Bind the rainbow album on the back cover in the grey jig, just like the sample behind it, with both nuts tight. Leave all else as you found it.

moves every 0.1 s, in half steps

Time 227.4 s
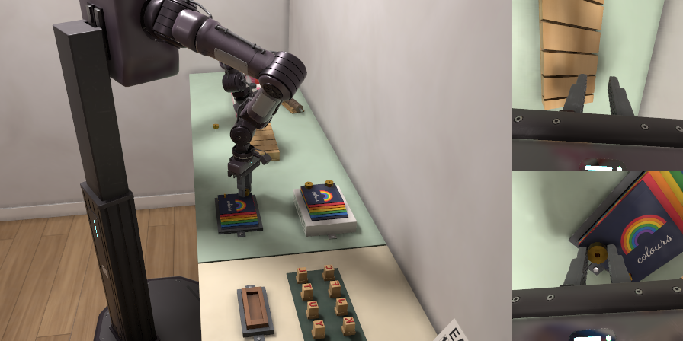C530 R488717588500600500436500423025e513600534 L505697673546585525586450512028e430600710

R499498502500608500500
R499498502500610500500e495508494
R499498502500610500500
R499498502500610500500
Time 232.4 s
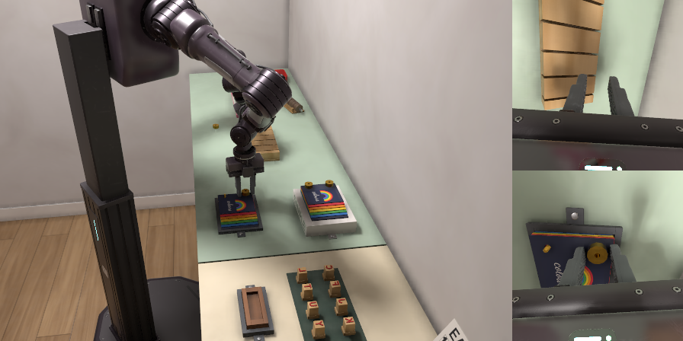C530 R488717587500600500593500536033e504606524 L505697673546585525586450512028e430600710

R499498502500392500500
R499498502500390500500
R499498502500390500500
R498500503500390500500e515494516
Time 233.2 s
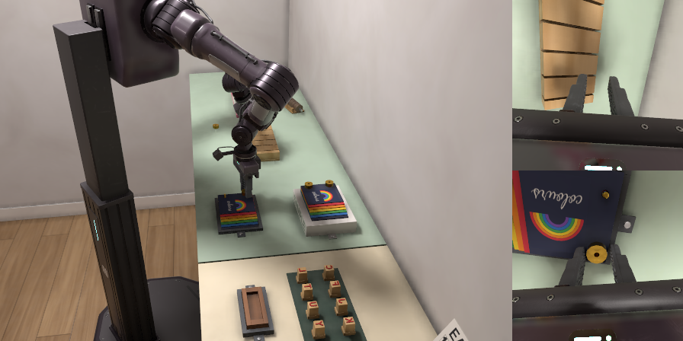C530 R489718588500600500455500589033e508604529 L505697673546585525586450512028e430600710

R496498502500390500500
R496498502500390500500
R494500501500390500500e514490515
R496498502500390500500
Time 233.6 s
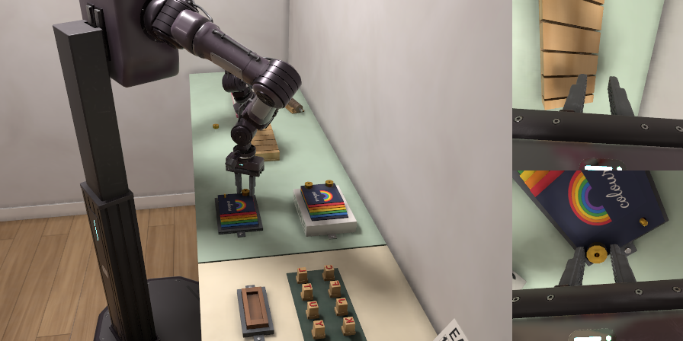C530 R488718589500600499404500527033e510603531 L505697673547585525586450512028e430600710

R497498500500390500500
R496500499500392500500
R496498499500390500500
R496498499500390500500
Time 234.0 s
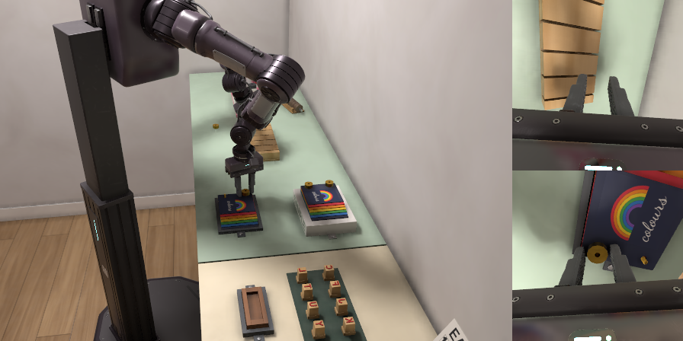C530 R488717589500600500415500447033e512601533 L505697673546585525586450512028e430600710

R496498499500390500500e514488518
R497498498500400500500
R497498500500442500500
R496500499500482500500
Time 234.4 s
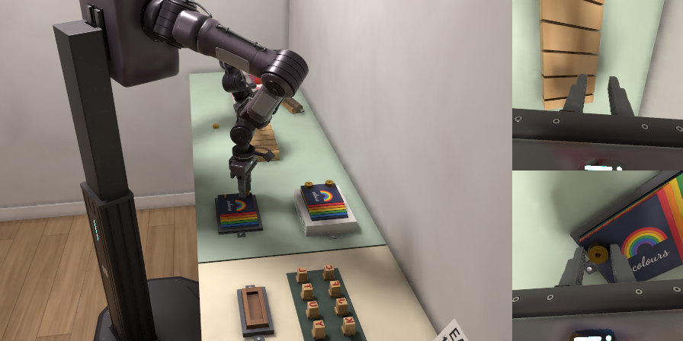C530 R488717588500600500467500406033e514599536 L505697673546585525586450512028e430600710

hold
R498498499500500500500
R497498500
R497498500500500500467
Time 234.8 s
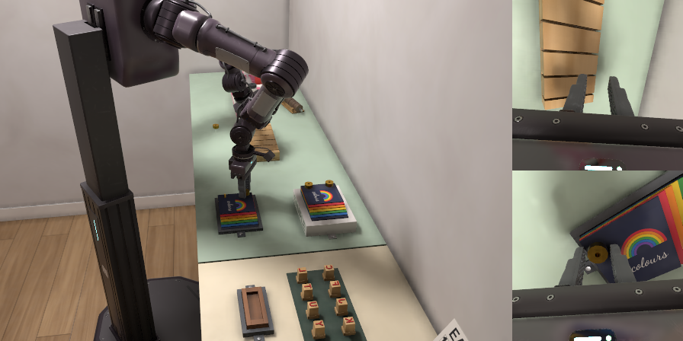C530 R488717588500600500468500405033e514599536 L504697673546585525586450512028e430600710

hold
hold
hold
hold
hold
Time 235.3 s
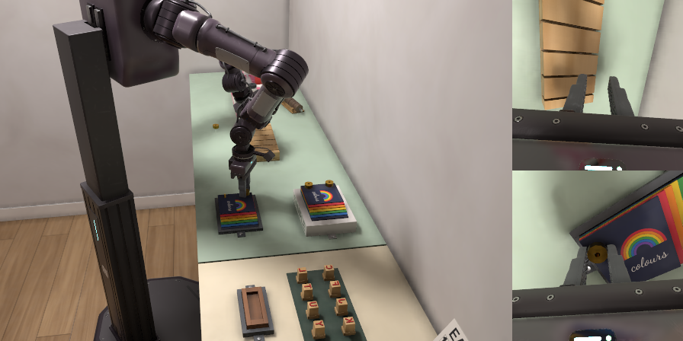C530 R488717588500600500468500405025e514599536 L504697673546585525586450512028e430600710

R499500502500510500500
R499500502500550500500
R499500502500592500500
R499500502500608500500
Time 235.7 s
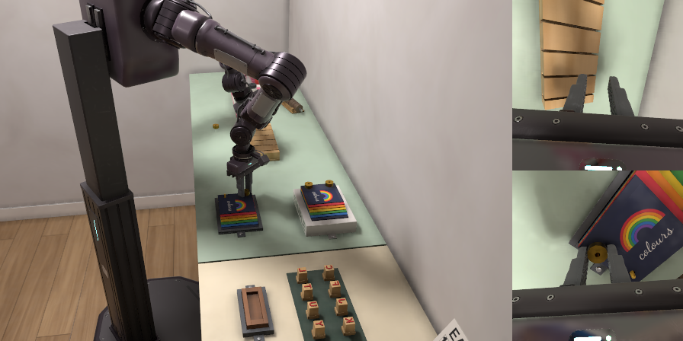C530 R488717588500600500428500430025e513600534 L504697673546585525586450512028e430600710

R499500502500610500500
R499500502500610500500
R499500502500610500500
R500500500500610500500e495506496
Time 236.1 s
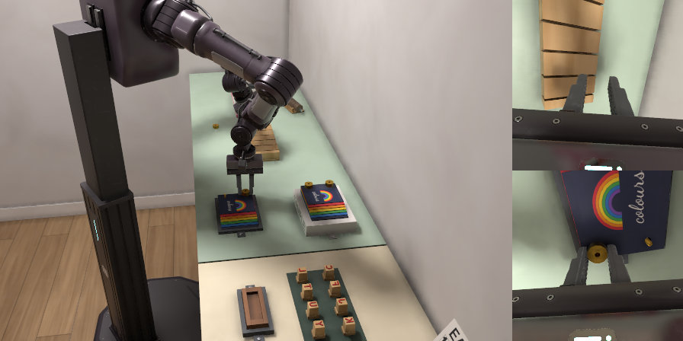C530 R488717589500600500400500506025e510602531 L505697673546585525586450512028e430600710

R500500500500608500500
R498500499500610500500
R498500499500610500500
R498500499500610500500
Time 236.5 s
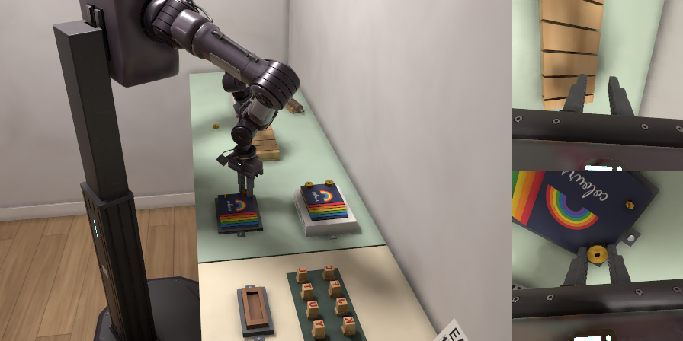C530 R489717588500600500437500578025e508604529 L505697673546585525586450512028e430600710

R498500499500610500500
R497500498500610500500
R496500499500610500500
R496500499500610500500e496506499
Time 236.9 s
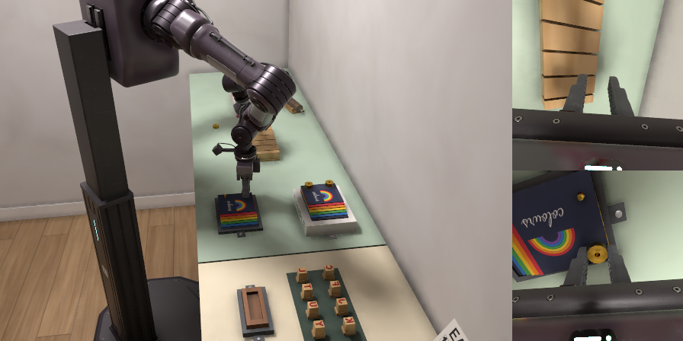C530 R489718588500600500516500599025e506605527 L505697673546585525586450512028e430600710

R496500499500610500500
R496500499500610500500
R494500501500608500500
R494500501500610500500
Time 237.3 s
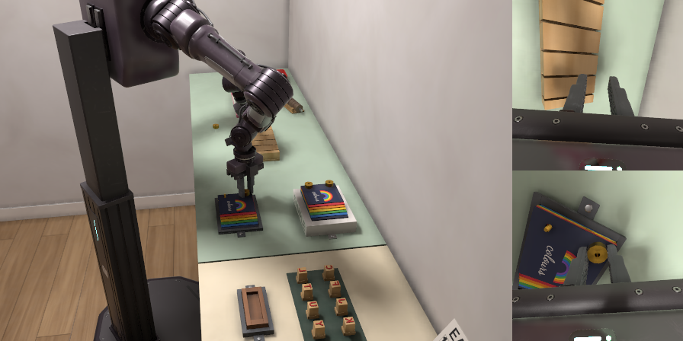C530 R489718587500600500583500555025e504606525 L504697673546585525586450512028e430600710

R494500501500610500500
R494500501500610500500
R493500502500610500500e496506499
R495500504500610500500
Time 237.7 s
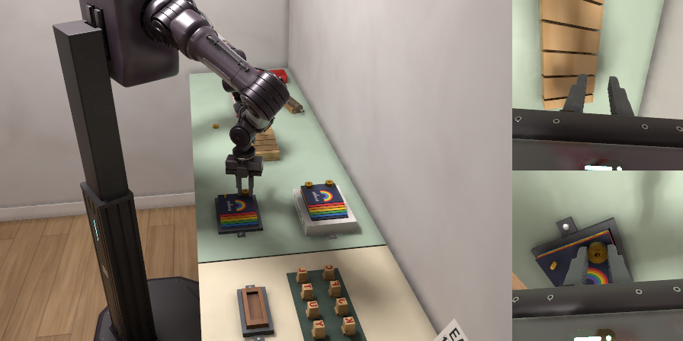C530 R488718587500600500597500475025e502608524 L505697673546585525586450512028e430600710

R495498504500610500500
R495498504500610500500
R495500504500610500500
R496500505500610500500
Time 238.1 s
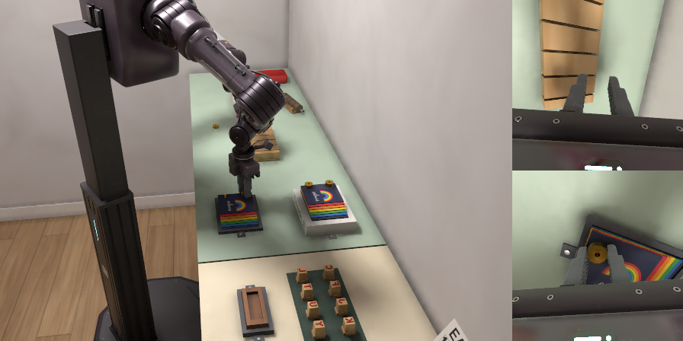C530 R488718588500600500546500411025e500610522 L504697673546585525586450512028e430600710

R496498505500608500500
R498498503500610500500e496508499
R498500503500600500500
R498498503500558500500
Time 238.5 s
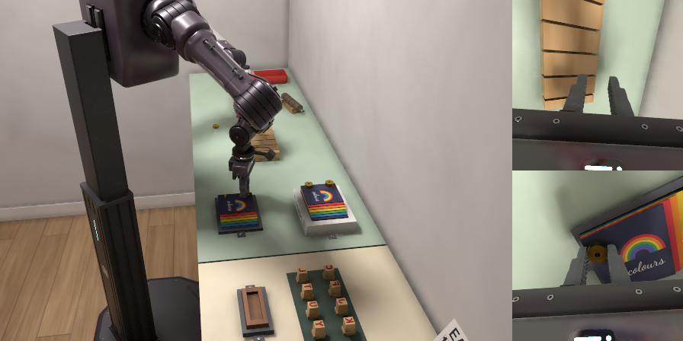C530 R488718588500600500474500404025e498612522 L504697673546585525586450512028e430600710

R499498502500520500500
hold
hold
R497498500500498500510
R497498500500498500508
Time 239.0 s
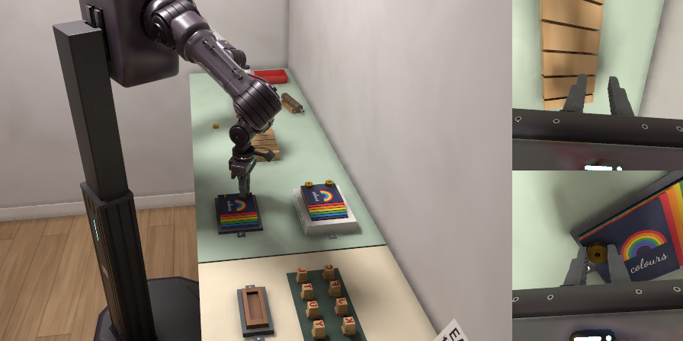C530 R488718588500600500470500404025e498612521 L504697673546585525586450512028e430600710

hold
hold
R497500500
R497500500
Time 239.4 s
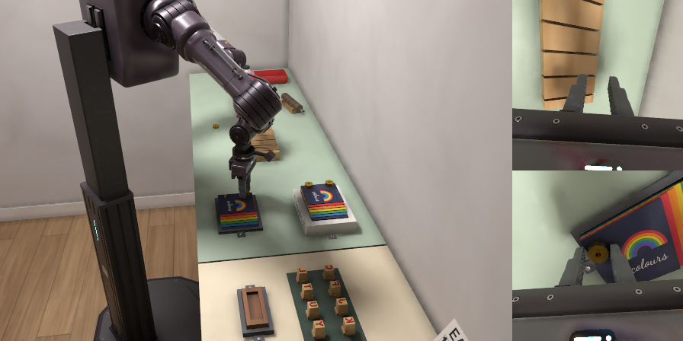C530 R488718588500600500471500404033e498612521 L504697673546585525586450512028e430600710

R497498500500490500500
R497498498500450500500
R497500498500410500500
R498500499501394498500
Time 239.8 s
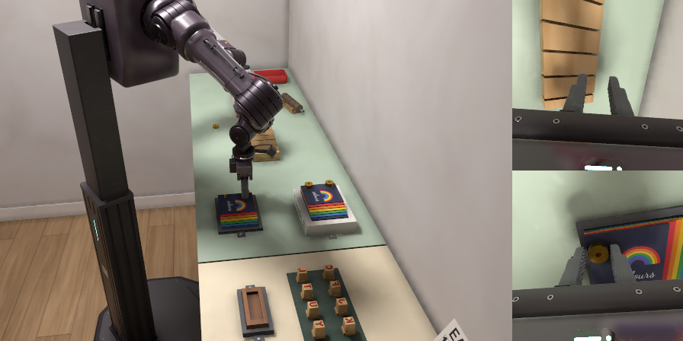C530 R488718588500600500517500401033e499611522 L504697673546585525586450512028e430600710

R498498496501390498500
R498498499500390500500e514490511
R498498499498390499500
R500498500500390500500
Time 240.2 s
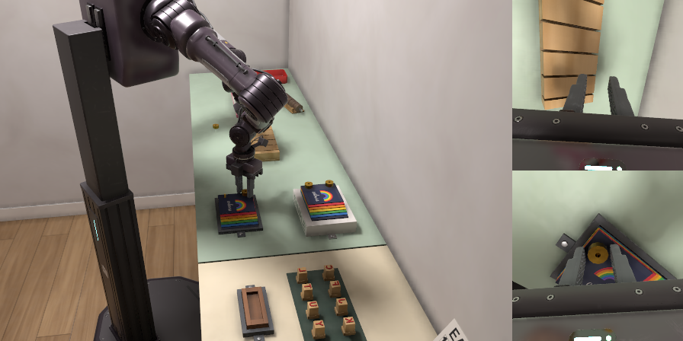C530 R488718588500600500584500446033e501609523 L505697673546585525586450512028e430600710

R498500499500390500500
R498500499500392500500
R500498500500392500500
R500498500500390500500e513492512
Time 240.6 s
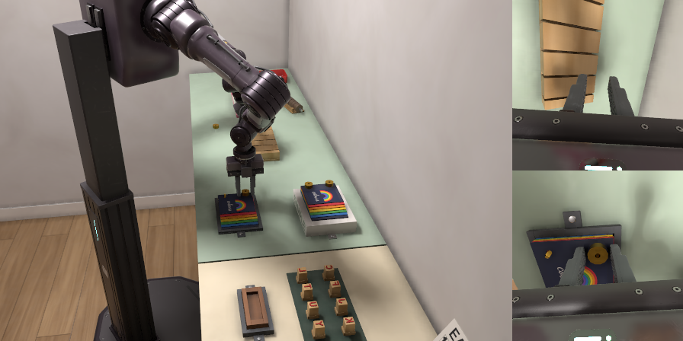C530 R488718588500600500597500526033e503608524 L504697673546585525586450512028e430600710

R500498500500390500500
R500498503501390498500
R499500502501390498500
R497498500500390500500
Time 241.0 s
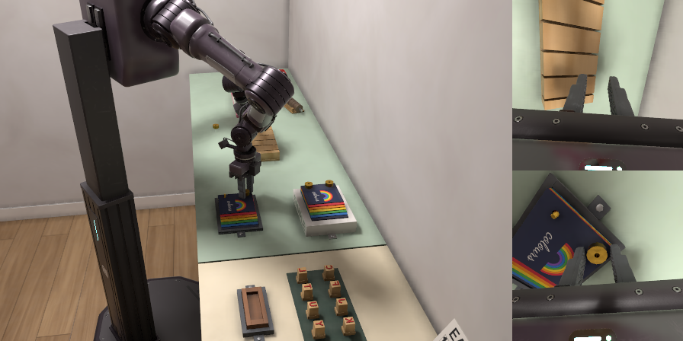C530 R489718588500600500546500589033e505606526 L505697673546585525586450512028e430600710

R498498503500390500500
R498498503500390500500e515494516
R498500503500390500500
R498498503500390500500
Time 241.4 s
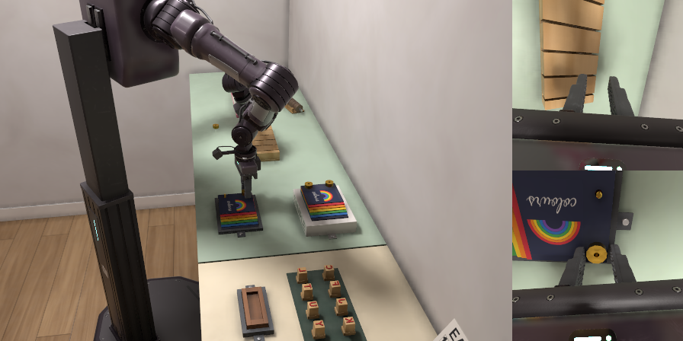C530 R489718588500600500465500594033e507604528 L504697673546585525586450512028e430600710

R496498502500390500500
R494498501501390498500
R494498501501392498500
R496500499500392500500e514490518
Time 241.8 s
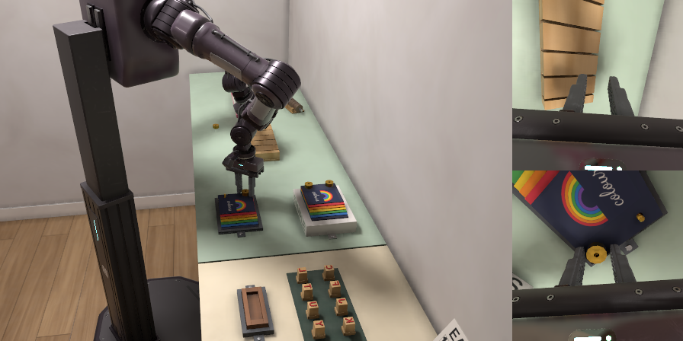C530 R488718589500600500407500537033e509603530 L504697673546585525586450512028e430600710

R497500500500390500500
R497498500500390500500
R494498501500390500500
R494498501500390500500
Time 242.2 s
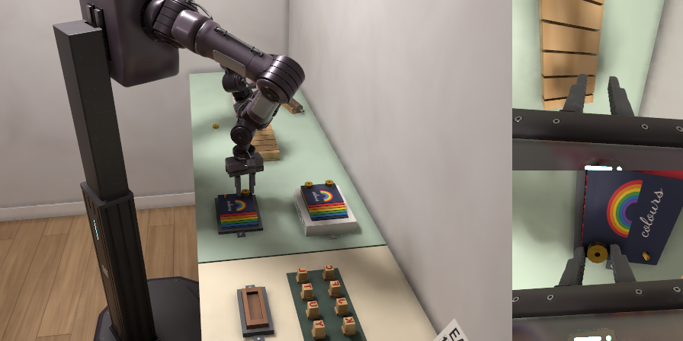C530 R488718589500600500410500456033e511601533 L505697673546585525586450512028e430600710

R496498499500390500500
R497498498500390500500
R497500498500400500500
R497500500500442500500
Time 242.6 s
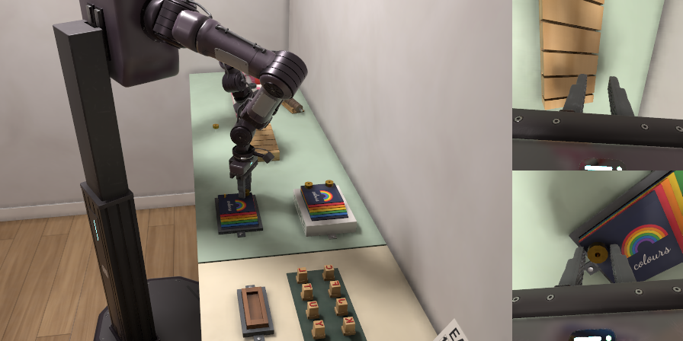C530 R488718588500600500465500406033e513599535 L504697673546585525586450512028e430600710

R497498500500482500500
hold
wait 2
R497500500500500500467
hold
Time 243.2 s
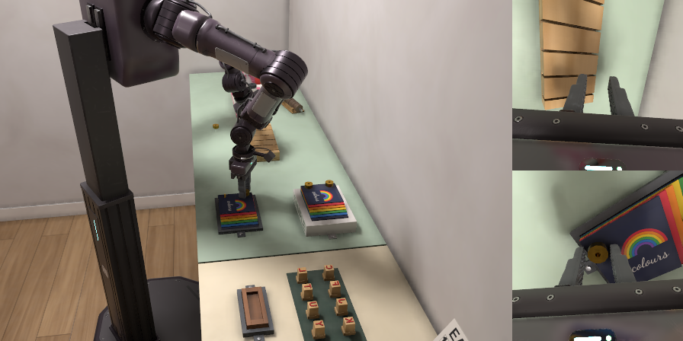C530 R488718588500600500468500405033e513599535 L504697673546585525586450512028e430600710

hold
hold
hold
R499498502501528498500e501500506
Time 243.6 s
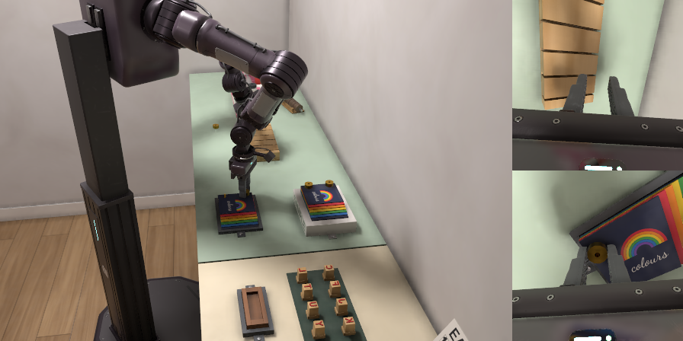C530 R488718588500600500465500406025e513599535 L504697673546585525586450512028e430600710

R499498502501574498500
R499498502500602500500
R499498502500608500500
R499498502498610499500
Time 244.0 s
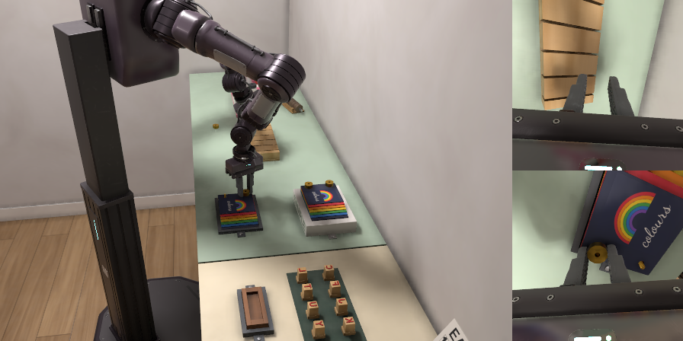C530 R488718589500600500411500455025e512601533 L505697673546585525586450512028e430600710

R499498502498610499500
R500498500500610500500
R500498500500610500500
R500498500500610500500
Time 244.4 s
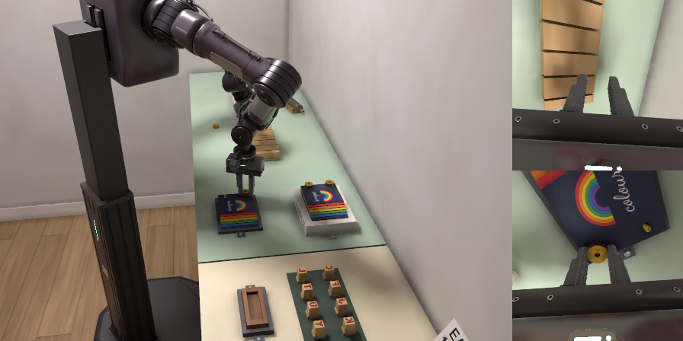C530 R489718589500600500407500536025e509603531 L504697673546585525586450512028e430600710

R497498500500610500500e495504494
R498498499500610500500
R498498499500610500500
R498498499500610500500
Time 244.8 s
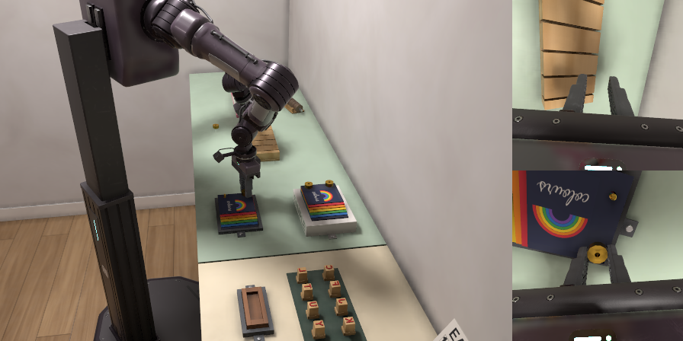C530 R489718588500600500464500593025e507604528 L505697673546585525586450512028e430600710

R498498499498610499500
R496498499498610499500
R496498499500610500500e495504496
R496498499500610500500
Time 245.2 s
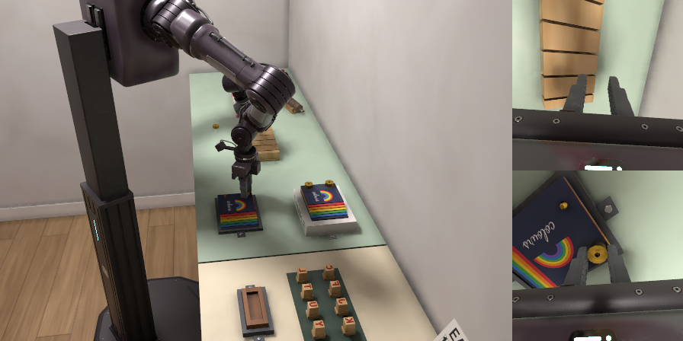C530 R489718588500600500545500589025e505605526 L505697673546585525586450512028e430600710

R496498499500608500500
R494498501500610500500
R494498501500610500500
R496498502500610500500
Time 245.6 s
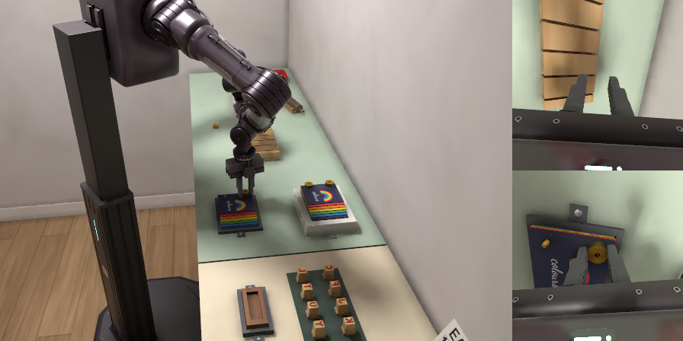C530 R488718587500600500596500527025e503607524 L505697673546585525586450512028e430600710

R496498502500610500500
R496498502500610500500e497506500
R495498504500610500500
R495498504500610500500
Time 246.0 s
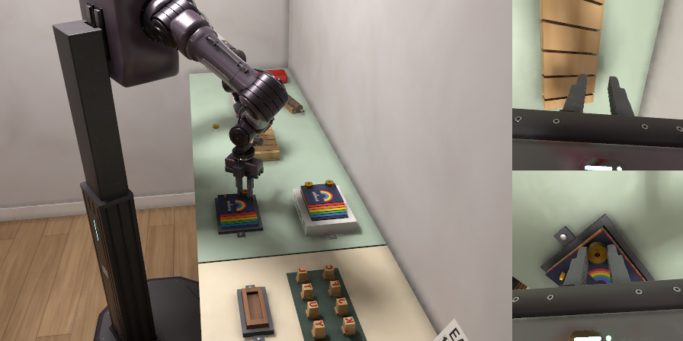C530 R488718587500600500585500447025e502608523 L504697673546585525586450512028e430600710

R496498505500610500500
R496498505500610500500
R496498505500610500500
R498498503500610500500
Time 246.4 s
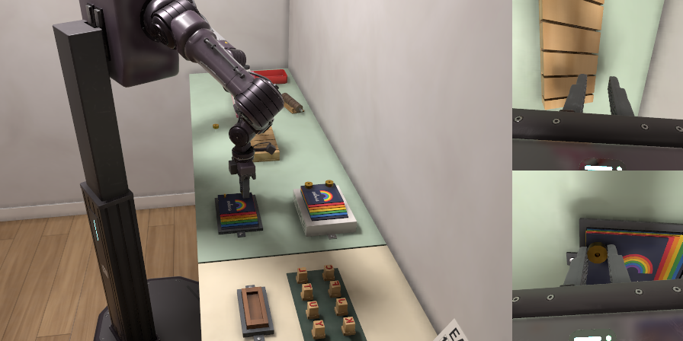C530 R488718588500600499517499401025e499611522 L504697673546585525586450512028e430600710

R498498503500610500500e494506498
R498498503500580500500
R498498503500536500500
hold
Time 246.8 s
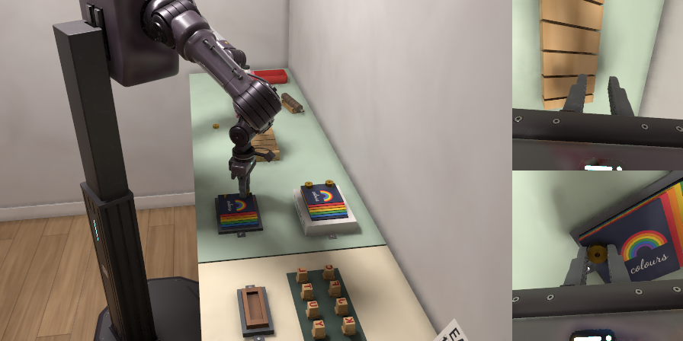C530 R488718588500600500470500405024e498612522 L505697673546585525586450512028e430600710

hold
R497498500500500500510
R497498500500500500509
hold
hold
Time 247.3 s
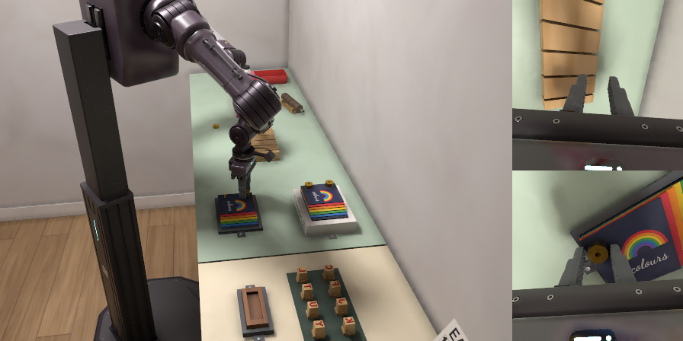C530 R488718588500600500470500405033e498612522 L504697673546585525586450512028e430600710

R497498500500498500500
hold
R497498498500490500500
R497498498500450500500
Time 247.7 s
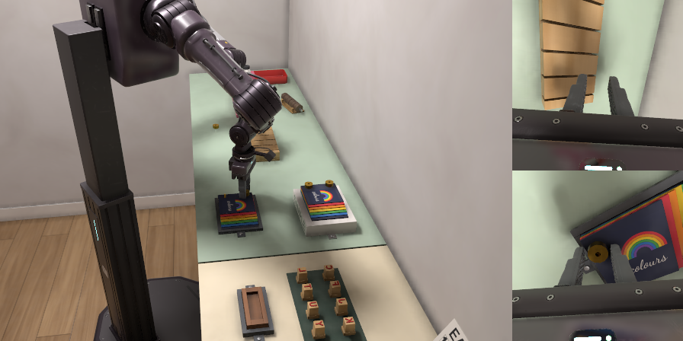C530 R488718588500600500478500402033e498612522 L504697673546585525586450512028e430600710

R498500499500412500500
R498500499501396498500
R497498498500394500500
R498498499500394500500
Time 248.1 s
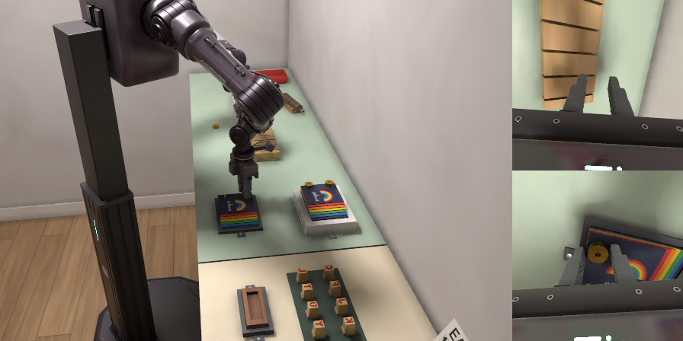C530 R488718588500600500553500415033e499610522 L504697673546585525586450512028e430600710

R498498499500394500500e514492511
R500498497500394500500
R500498500501394498500
R498500499501394498500
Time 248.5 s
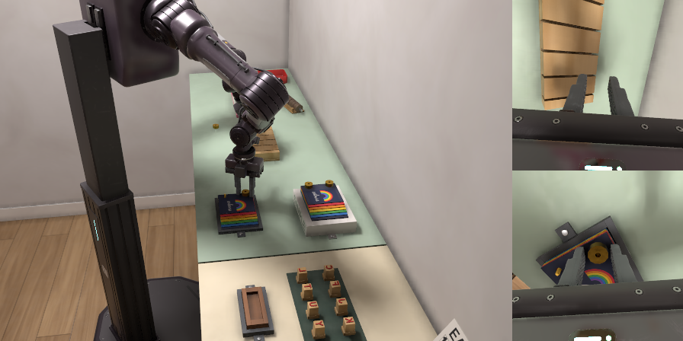C530 R488718588500600500598500479033e502608523 L505697673546585525586450512028e430600710

R500498500500394500500
R500498500498394499500
R499498502498394499500e515494514
R499498502500394500500
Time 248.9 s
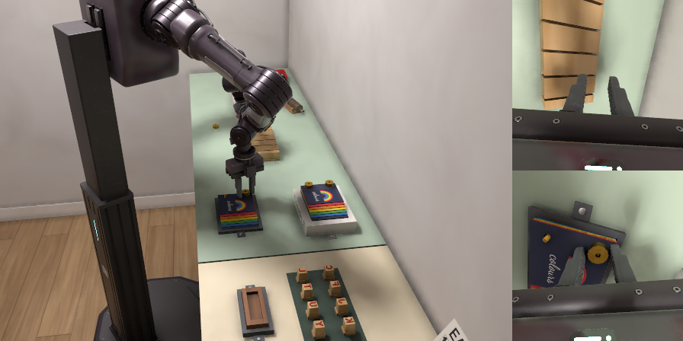C530 R488718588500600500583500556033e504607525 L504697673546585525586450512028e430600710

R500500503500392500500
R499500502500394500500
R498498503500394500500
R496498502500394500500
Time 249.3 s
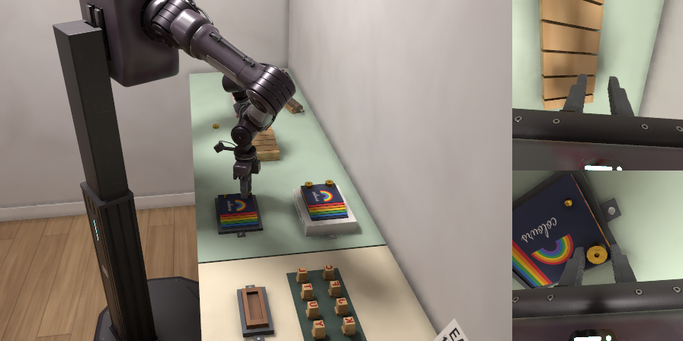C530 R489718588500600500516500599033e506606527 L505697673546585525586450512028e430600710

R496498502500394500500
R498498503500394500500e515492514
R498498503500402500500
R497498500500442500500
